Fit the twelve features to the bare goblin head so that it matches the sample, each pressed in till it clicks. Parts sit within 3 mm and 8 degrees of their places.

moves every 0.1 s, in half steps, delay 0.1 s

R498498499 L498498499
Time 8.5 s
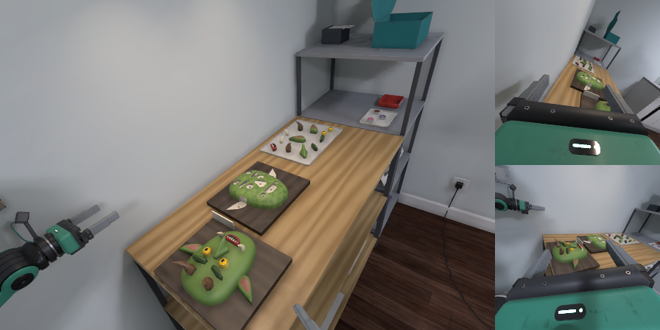C535 R493609293458507591584464541110e449627181 L385618377555507583582478447110e296640264

R498494499 L498494499
R497484498e500486500 L497484498e500486500
R497470498e497470501 L497470498e499470497
R497456498e500460500 L497458498e500458500
R497448498e503458499 L497450498e499458504
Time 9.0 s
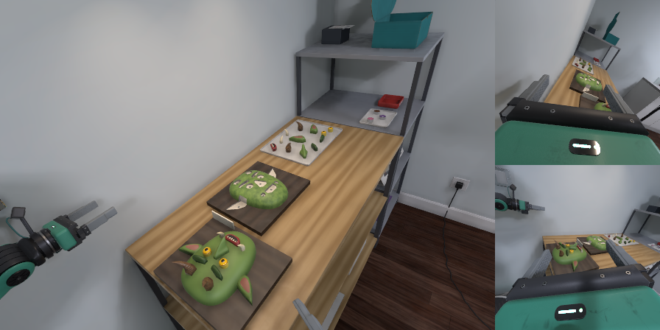C535 R493604293458507591584464541110e449624181 L385614377555507583582478447110e296636265

R498448499e504458498 L498448499e499458504
R498452499e503458499 L498454499e498458503
R496456495e500458500 L495458497e498458499
R494458494e499460502 L493460496e501458498
R495456497e502460501 L496458495e500460500
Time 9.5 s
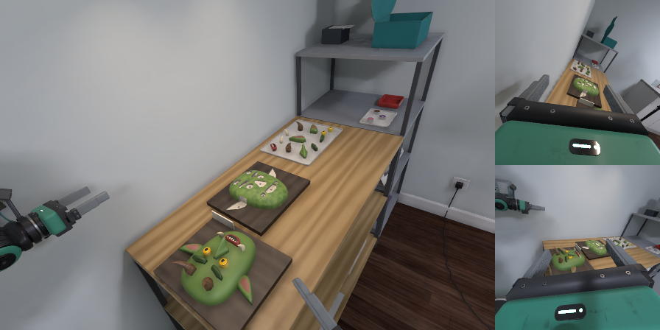C535 R493591293458507591584465541110e449612181 L386601377555507583582478447110e295625265

R497458498e502460501 L497460498e501460503
R498462499e501462503 L497462501e501460503
R499458502e501460503 L499458502e501460503
R499458502e502458501 L498458499e500458500
R497466498e497460501 L497466498e502458494
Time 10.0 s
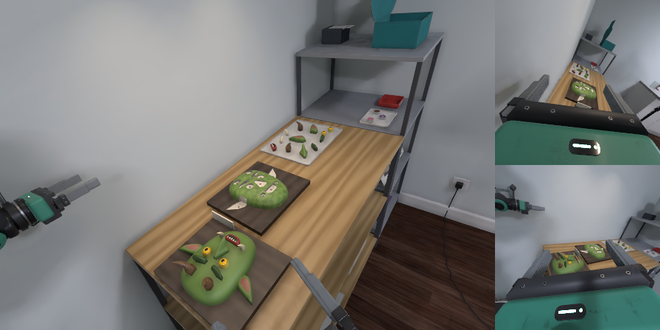C535 R493580293458507591584464541110e449601181 L385590377555507583582478447110e295614265

R496478495e494470501 L497478498e502468494
hold
hold
hold
hold
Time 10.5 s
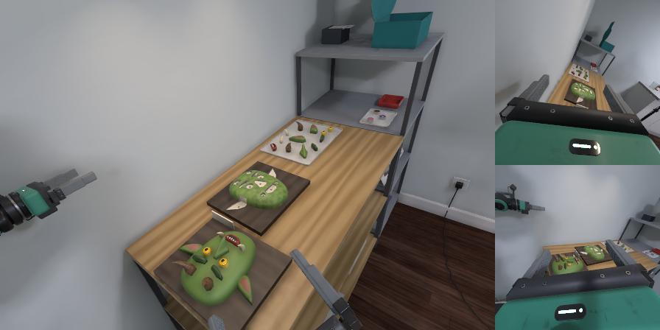C535 R493577293458507591584464541110e448595181 L385586377555507583582478447110e296607264

hold
R497496498e512490486
Re536464454
Re558440433
Re566428431
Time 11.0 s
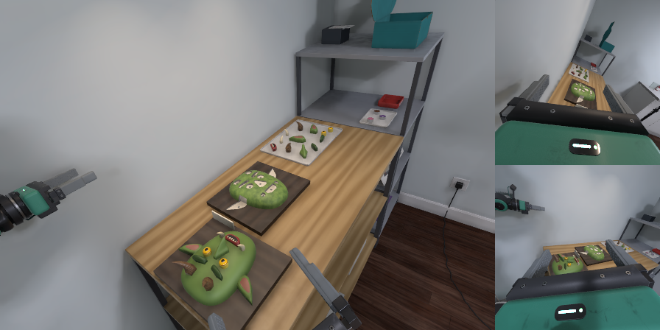C535 R493577293458507591584464541110e452591177 L385586377555507583582478447110e296607265

R499496497e566428441
Re566424448
Re564424459
Re561424467
Re560424475
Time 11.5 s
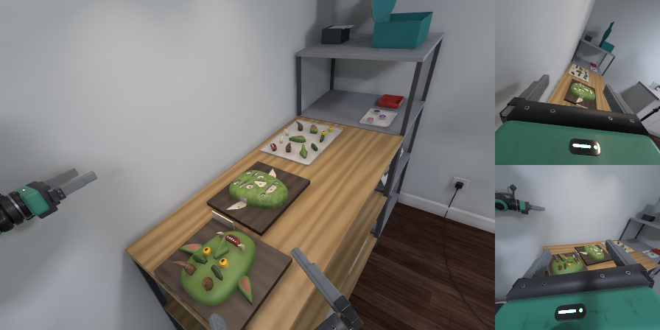C535 R493577293458507591584464541110e470571161 L385586377555507583582478447110e296607265

Re558426482
Re554432488
R504504498497506493500
R514514500494514484500
R528524502490524476500
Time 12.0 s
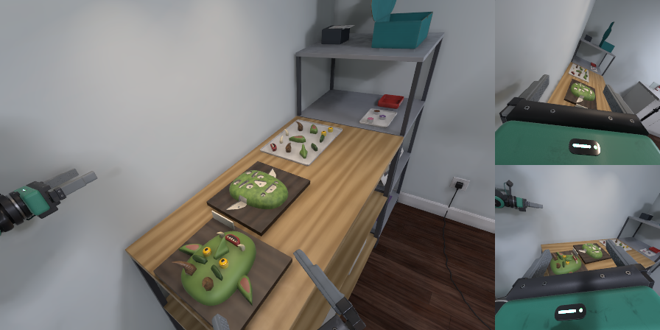C535 R494578293462510592584462539110e484553157 L385586377555507583582478447110e295607265

R538534501485532468500
R546538500483536464500
R547540498483536462500
R547540498483538462500
R546536500484538463500e574420526
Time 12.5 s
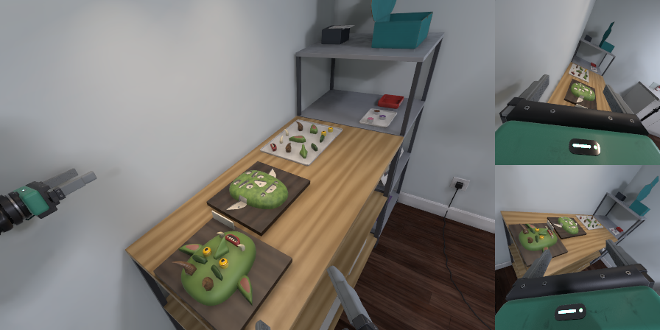C535 R506588294498530595577440521110e486545154 L385586377555507583582478447110e295607265

R547534498481536463500e577432543
R548536496480538462500e569458552
R547538495481538463500e561484560
R545534494481536463500e554500566
R546532493481538463500
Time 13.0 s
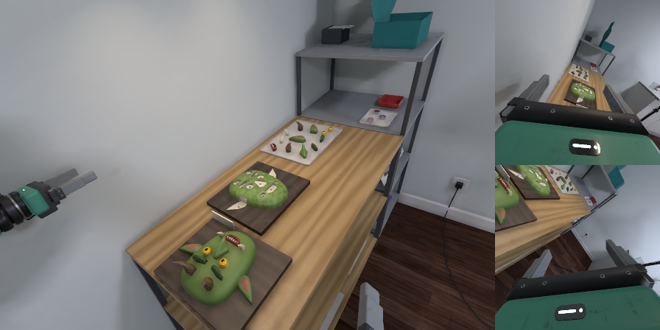C535 R520598294542538583557418509110e504532165 L385586377555507583582478447110e295607265

R546532493483538462500
R544530491483536462500e500576546
R544530491481536463500e476598532
R532524492484530470500
R522516496489522478500
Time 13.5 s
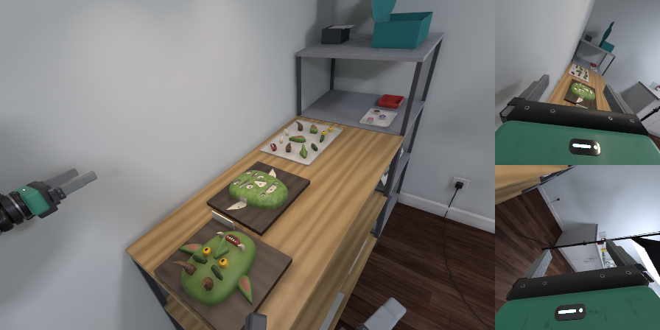C535 R533607291579527556527404509110e508548179 L385586377555507583582478447110e295607264

R512506496493512488500
hold
hold
R497498498
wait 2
R494496498
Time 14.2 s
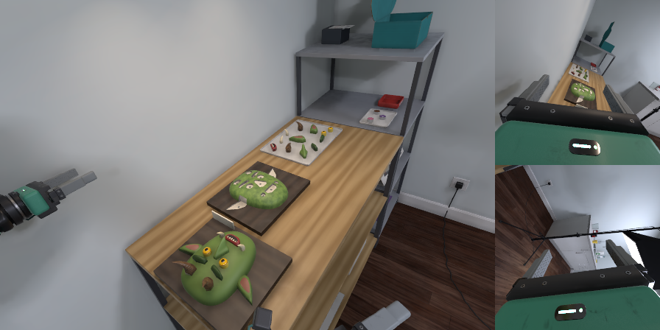C535 R536609291584523548520403511110e504557182 L385586377555507583582478447110e295607264

hold
hold
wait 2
B499497503
B498493506
B497489510
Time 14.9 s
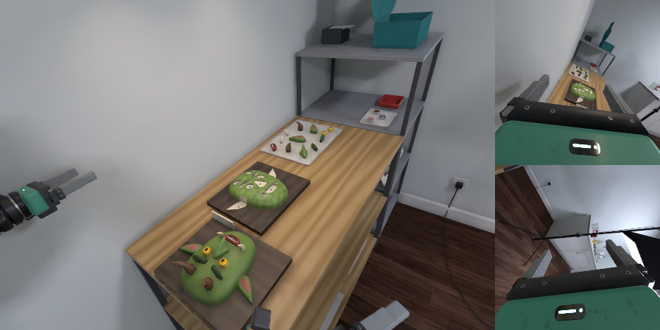C535 R535609291584523549520403511110e505557182 L385586377555507583582478448110e296607264

R501498496 B496485513
B495480517
B494476521
B493473524
B493469528
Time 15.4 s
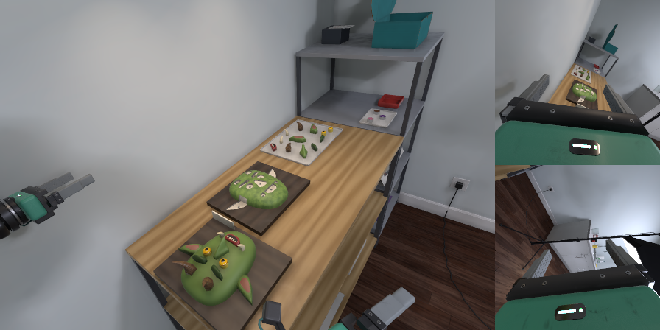C535 R540609296581523553520403512110e516556185 L385586373550507586585478452110e302607255

B492466531
B491462534
B490459537
B489455539
B489452542
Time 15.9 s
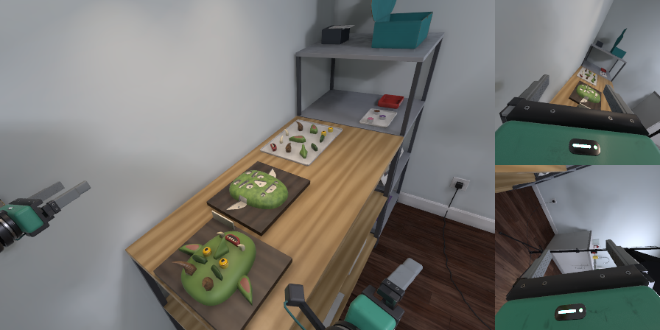C535 R548609307574523563518403515110e538556194 L385586365539507592590478463110e317607238

B488448546
B488446548
B487443551
B487440553
B487439553
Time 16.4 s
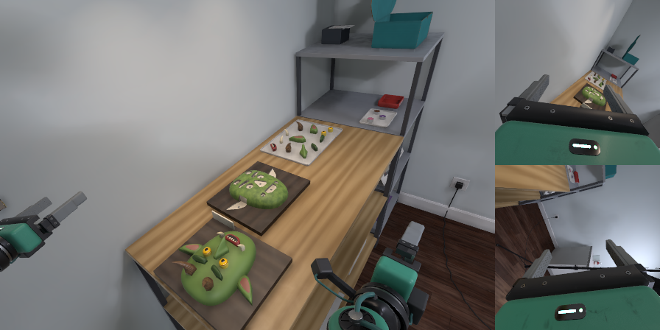C535 R558609325562523575515403518110e568557212 L387586353522507597595478480110e343607216

B486437555
B485435558
B486434559
B486431561
B485430561
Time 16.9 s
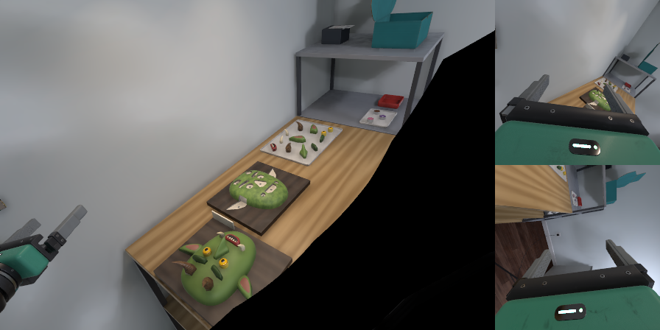C535 R565609349544523587511403520110e599557241 L392586339501507600597478501110e379607196

B485429563
B485428564
B485428564
B484428563
B485429562
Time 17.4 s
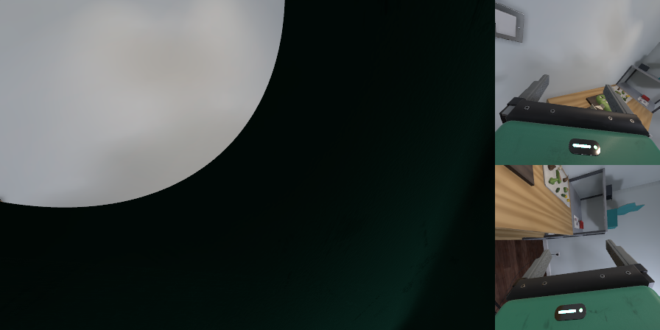C535 R567609377522523595506403523110e626557280 L402586325477507597594478524110e423607183

B485428564
B485428564
B485429563
B485430561
B485433559
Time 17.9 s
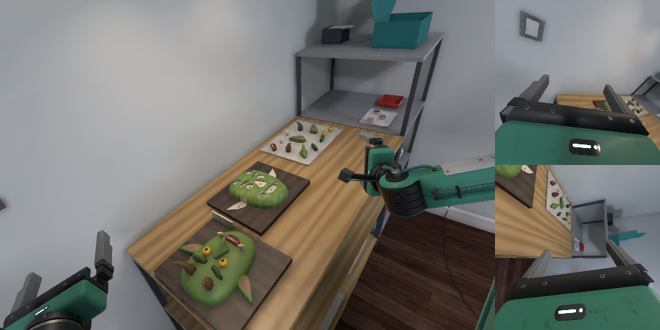C535 R562609404498523597500403523110e643557324 L414586314454507588586478546110e470607181

B486434559
B486434559
B486436557
B486438555
B487440553
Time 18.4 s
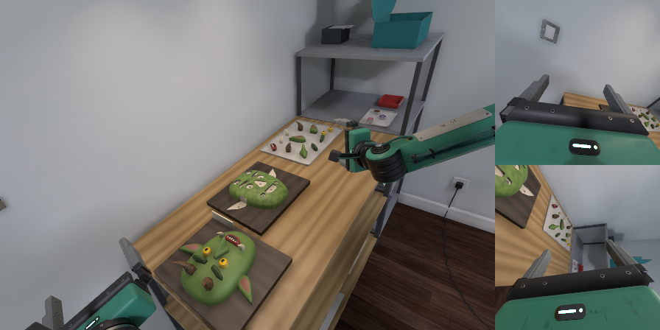C535 R552609427477523594495403523110e648557368 L428586307435507576573478564110e511607190

B487443550
B488447547
B489450544
B489452542
B489456539
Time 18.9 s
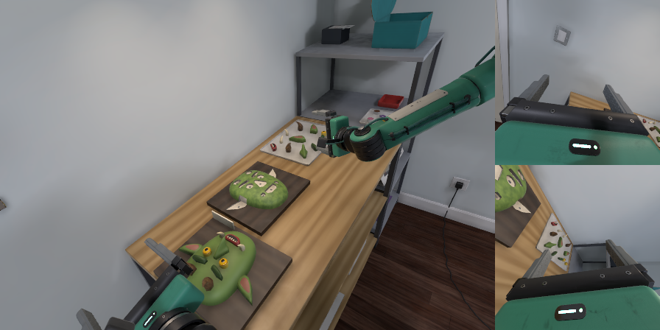C535 R539609445459523588491403521110e645557405 L440586304422507562560478577110e544607204

B490459537
B491462534
B492465531
B492468528
B493473524
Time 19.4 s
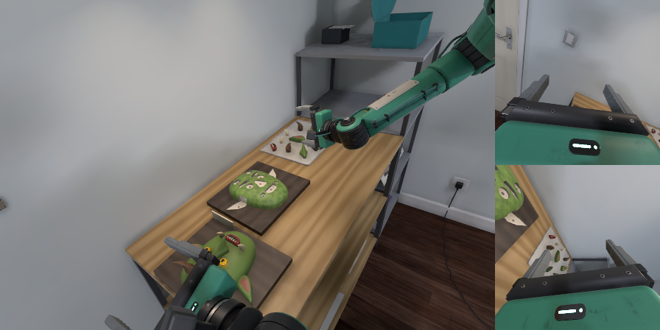C535 R528609456448523582488403520110e639557431 L450586302414507551549478585110e566607218

B494477521
B496481517
B496485513
B497489510
B498493506
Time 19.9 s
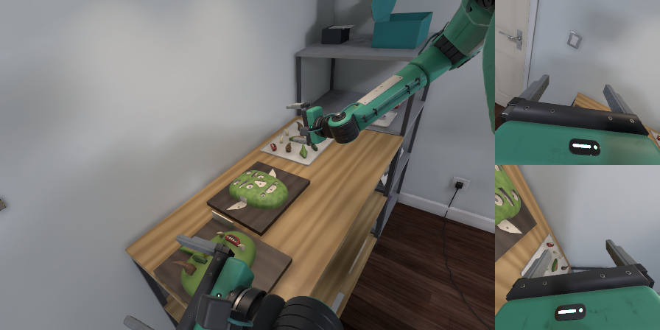C535 R521609462442523578486403519110e634557445 L455586303411507544542478588110e578607227

hold
hold
hold
B501496500
B502485501
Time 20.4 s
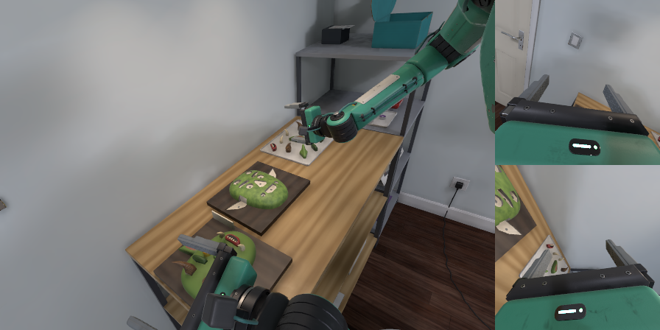C535 R520609462441523577486403519110e633557447 L455586302410507544541478588110e579607229

B505472503
B506463503
B506463503
B504474502
B502489501
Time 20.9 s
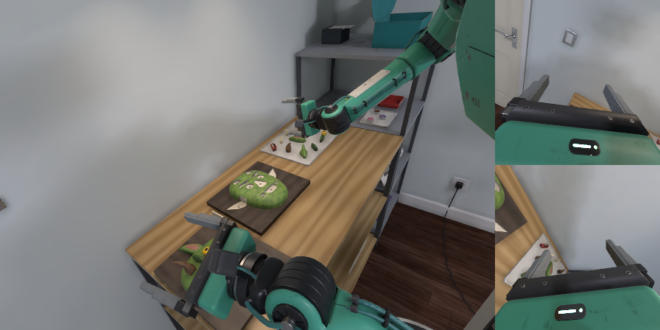C535 R519609478440524577486403519110e632557462 L455586317410507543540478589110e580607244

hold
hold
hold
hold
hold
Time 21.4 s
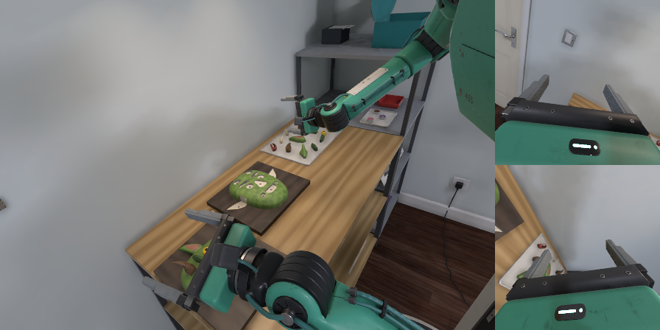C535 R519608477440523577486403518110e631557465 L455586316410507543540477589110e580607246

hold
hold
hold
hold
R507484504496508499460e489482517
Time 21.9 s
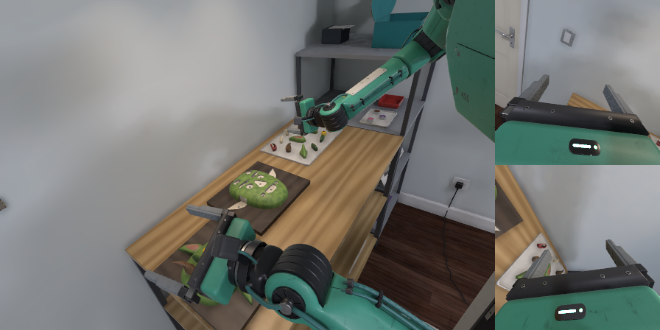C535 R519609480440523576486403519110e631556465 L455586319410507543540478589110e580607246

R513472516487518498460e476462532
R520472523478532497460e465458534
R529480529471544497468e460464531
R535490531468550500500e469480520
R536498529469552503500
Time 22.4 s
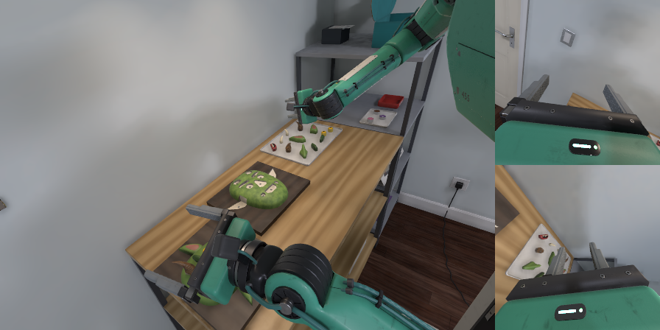C535 R523604485458536583491407536044e625548472 L455586319410507543540478589110e580607246

R536500529468550508500
R536504529469548510500
R533508530469548513500
R530508527473548515500e507540476
R528510526475546519500e509544472
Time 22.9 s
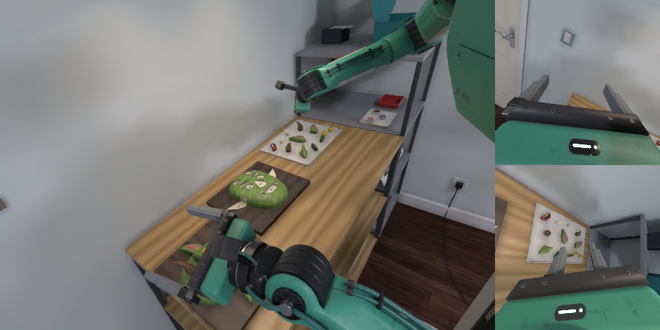C535 R532605494493560580521423560044e624552470 L455586319410507543540478589110e580607246

R526510525477544520500e509542472
R528512526480544523500e509542470
R528512526483544525500e508542467
R526514525486542527500
R524514526488542528500
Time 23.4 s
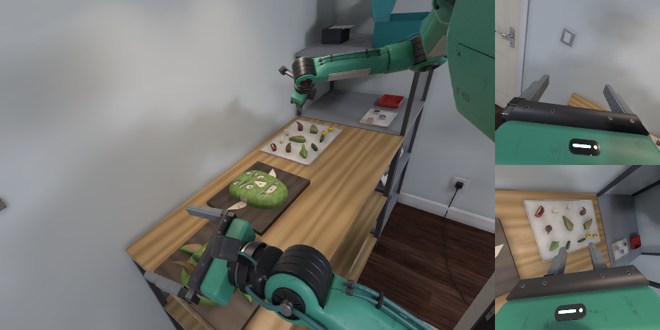C535 R539609501510577563561445557044e627564462 L455586319410507543540478589110e580607246

R524516528491542530500
R523518530494542530500
R521520529499540530500
R521520529501540530500e499542458
R523524530504540529500e499542456
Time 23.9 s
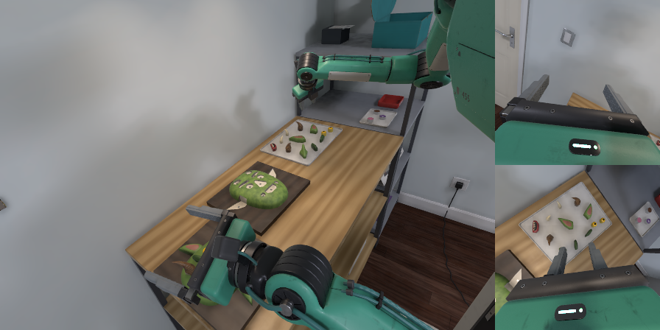C535 R545614510509585553591472530044e629574452 L455586319410507543540478589110e580607246

R523528530507538529500e498538457
R523534530511536527500e496536459
R521540526511532522500e493534464
R515536517510522514500e492524473
R507528507506510506500e492514483
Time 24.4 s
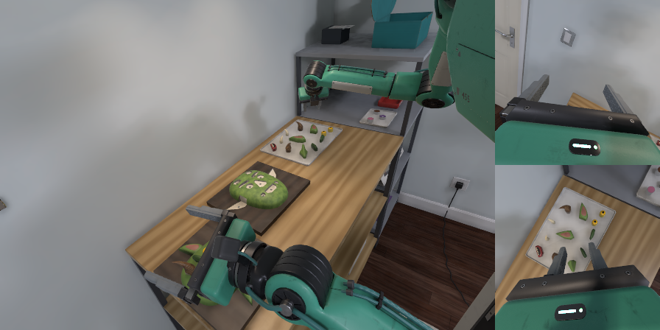C535 R551624518506583555600497495044e628585441 L455586319410507543540478589110e580607246

R503514502
R501504498502500501500
hold
hold
hold
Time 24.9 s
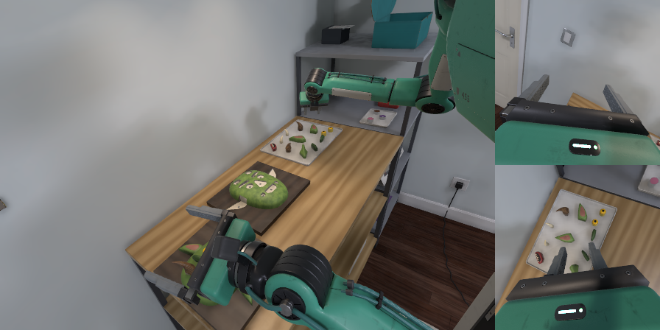C535 R551628520506582557599500490044e627587438 L455586319410507543540478589110e580607246

hold
R503496499
R503494499
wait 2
R501498498
hold
R501502498 L501502498
R502514497e499516502 L501516498e499518502
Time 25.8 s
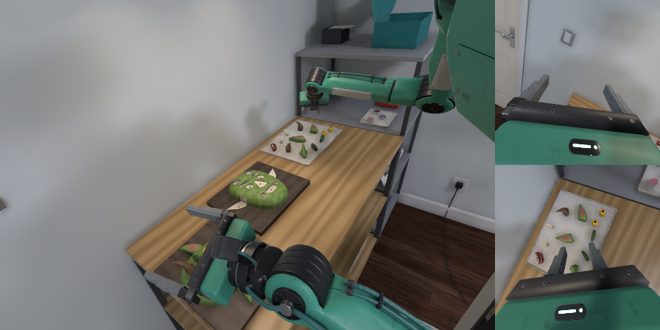C535 R551628520506582557599500490044e627587438 L455586319410507543540478589110e580607246

R502530497e499534502 L502532497e499536502
R501544498e497544501 L502546497e502544501
R501550498e496544499 L502550497e503542502
R502546497e498542499 L501546498e502542501
R502538497e499540502 L501538498e497542501
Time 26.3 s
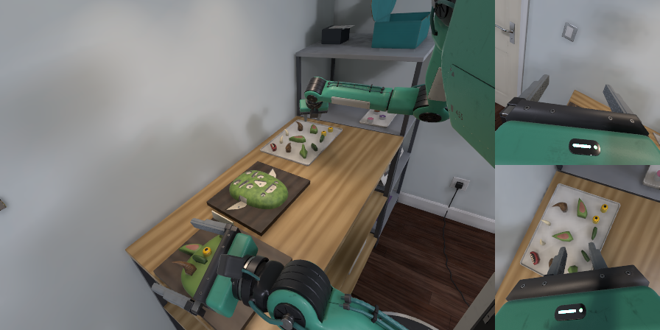C535 R551638520506582557599500490044e627595438 L455596319410507543540478589110e580616246

R501532498e499540502 L502536497e497540501
R501526498e498538503 L502530497e496540499
R501514498e498526503 Le496528499
hold
L504498498
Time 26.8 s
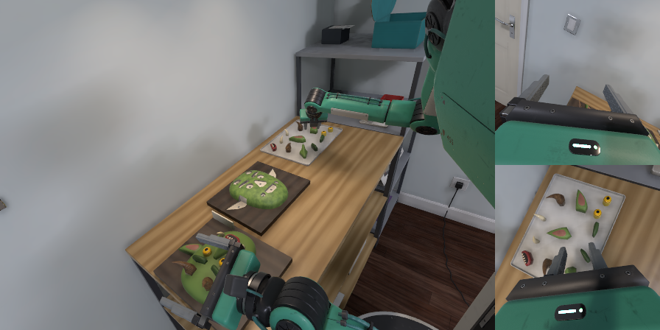C535 R551647520506582557599500490044e627605438 L455605319410507543540478589110e580626246

hold
hold
R505494513
R511492534500502500500
R517500557
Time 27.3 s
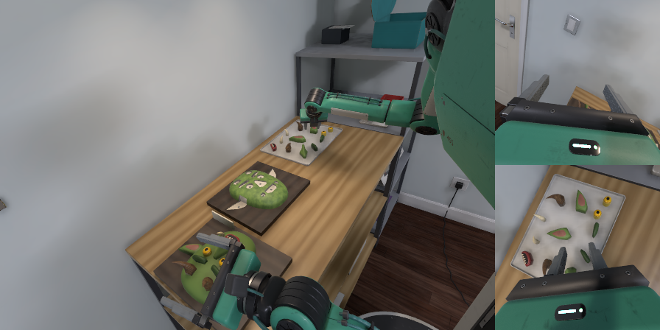C535 R552646521506582557599500490044e627605439 L455605319410507543540478589110e580626246

R522510575503504499500
R526522593e471488531
R526530600503504499500
R526538600504504501500
R523540591504504501500
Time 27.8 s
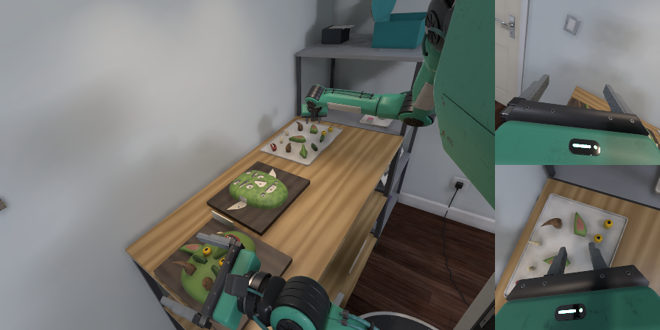C535 R557651544508581558599499486044e621601448 L455605319410507543540478589110e580626246

R521542572
R518540556
R510534531
R504526515503500499500
R502512504
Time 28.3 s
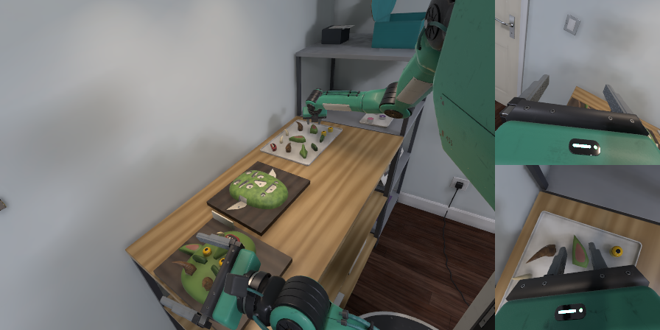C535 R562663563510580559599500484044e610597455 L455605319410507543540478589110e580626246

hold
R502498497
hold
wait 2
R501504498
R502512501
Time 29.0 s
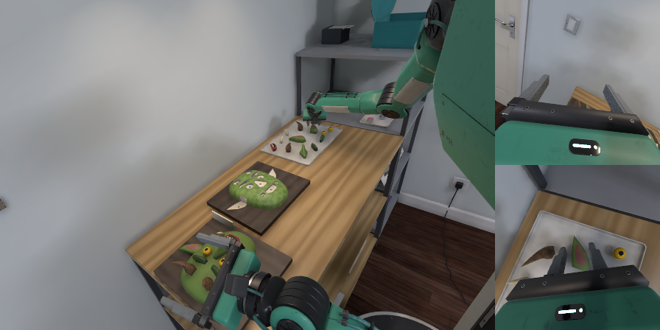C535 R562665564510580560599500484044e608597456 L455605319410507543540478589110e580626246

R502516501
R500514500
R501510498
R502506497
R502502497
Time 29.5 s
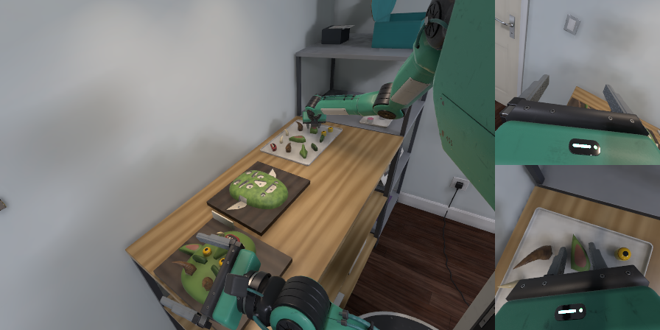C535 R562669564510580560599499484044e605597456 L455605319410507543540478589110e580626246

R501500498
hold
hold
R502496497499502502460
R502496497499502502460
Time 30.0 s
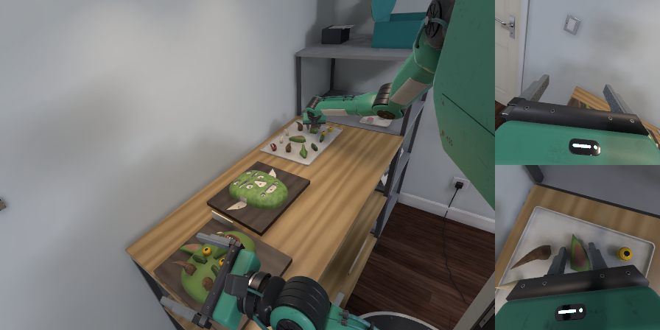C535 R562670564510580560599500484044e605597456 L455605319410507543540478589110e580626246

R501498498500500500467
hold
hold
hold
R498480492e507506493
R494460484
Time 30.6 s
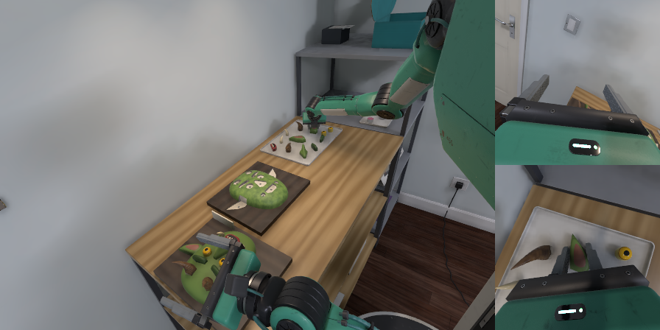C535 R562669564510580559599500484033e604597456 L455605319410507543540478589110e580626246

R482446466502502501500
R468440444
R455446424500502500500
R444452411
R438462402500504500500e496528466
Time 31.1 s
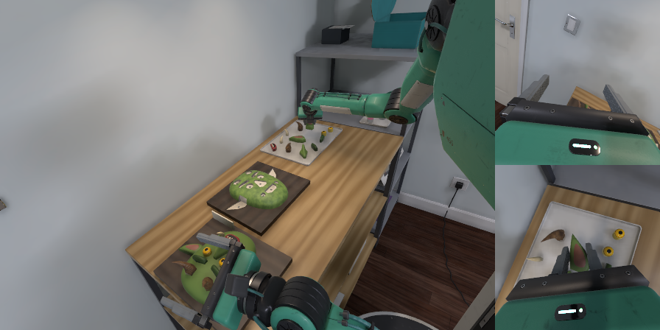C535 R553656550510580560598500483033e613600451 L455605319410507543540478589110e580626246

R438468400e485532465
R436474399500504500500e478530468
R434480397e472528469
R434484397499504502500e465526469
R434486397e461526469
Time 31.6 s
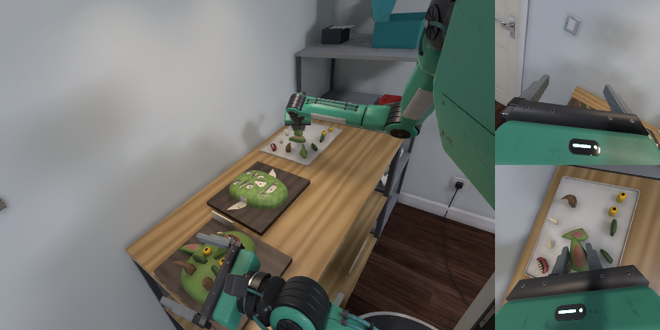C535 R536649523512579560598500480033e610608442 L455605319410507543540478589110e580626246

R432490394498504499500e455528467
R433494396e451526465
R431498395500504500500e448526460
R436502399e448522460
R436508399499502502500e447522457
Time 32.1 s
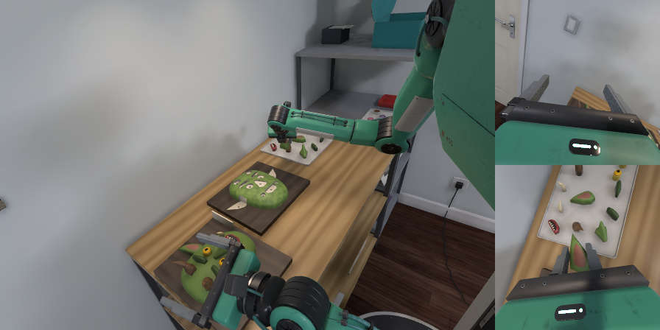C535 R517648494514580559597500476033e598615432 L455605319410507543540478589110e580626247

R440514404499502502500e448518455
R450522418500504500500e453514459
R462526438e463510465
R475528462
R490526479
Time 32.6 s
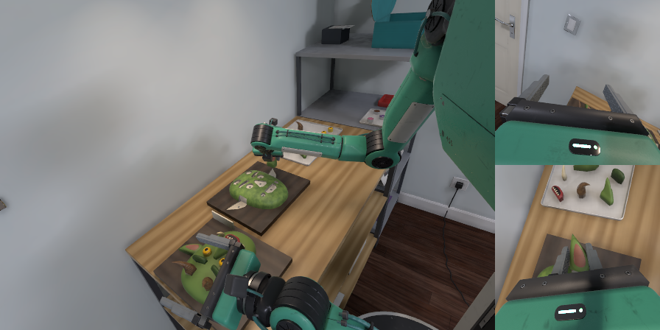C535 R503654473516580559596500474033e586620421 L455605319410507543540478589110e580626247

R498514492499500502500
L501498498
hold
hold
R499502502
R498506503501500498500
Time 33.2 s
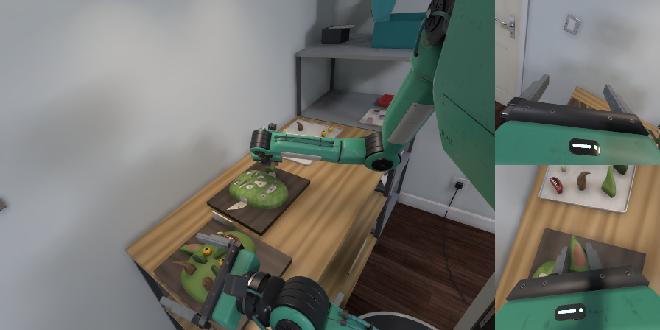C535 R502657472515580558596501474033e585620419 L455605319410507543540478589110e580626247

R499510502
R503514499
R504518498
R502518497
R501516498
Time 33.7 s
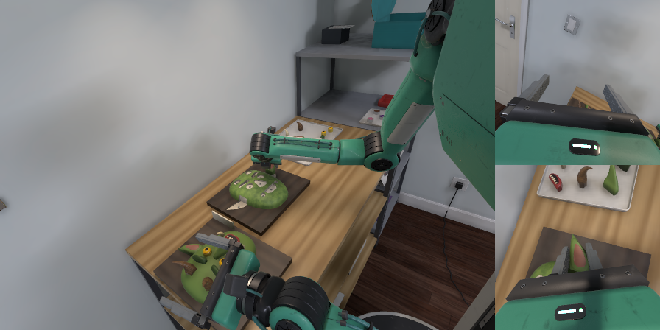C535 R502661472516580558596500474033e584620419 L455605319410507543540478589110e580626246

R501516498
R501516496
R501514496
R499512497
R501512498
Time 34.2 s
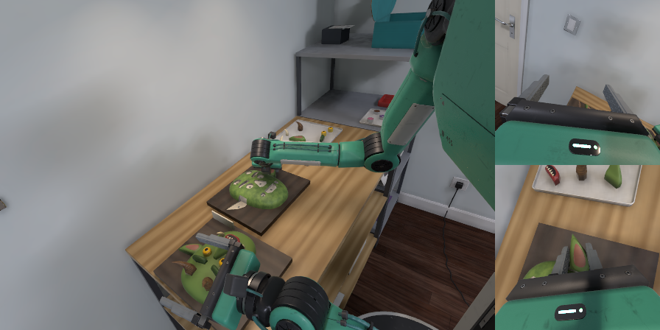C535 R502666472516580558596500474033e584621418 L455605319410507543540478589110e580626246

R502508497
hold
R502502497500500500500
hold
R501504498
R501508498
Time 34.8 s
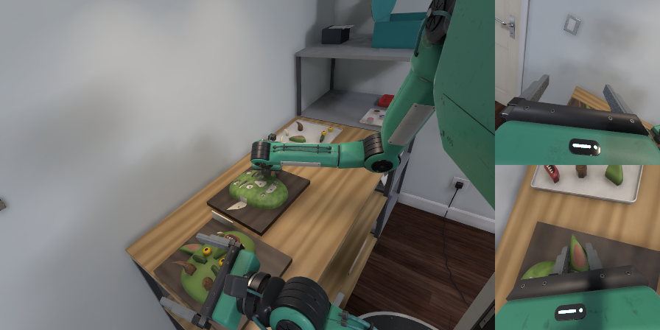C535 R502667472516579559596500473033e584621417 L455605319410507543540478589110e580626247

R501512498
R501514498
R501518498
hold
hold
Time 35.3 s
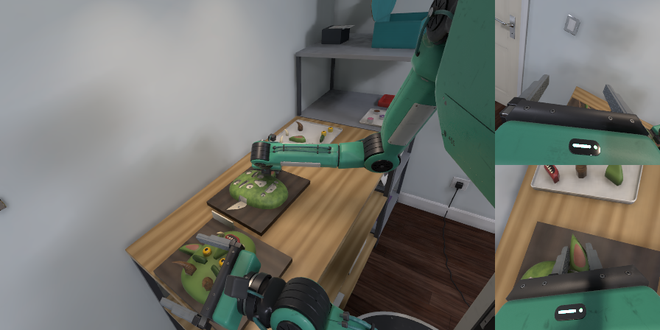C535 R502668472516579559596500473033e583621418 L455605318410507543540478589110e580626247

R501510498
R501502498
R501498498
R501494498
R501492498 L504498498
